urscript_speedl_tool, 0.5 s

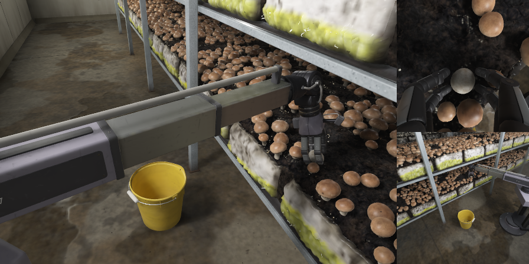R 379 539 707, 28 95 -16, -48 0 -88, 47, tips 19 -31 146, 18 32 146, -18 32 146, -18 -32 146. Camera 1193, 0 54 84, 100 0 0

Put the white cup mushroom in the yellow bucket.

speedl(in_tool([0.000, 0.000, 0.000, 0.00, 0.00, 0.00]), a=5)
rq_move(186)
set_thumb([0.000, 0.014, 0.000])
set_index([0.000, -0.015, 0.000])
set_middle([0.000, -0.011, 0.000])
set_ring([0.000, 0.010, -0.001])
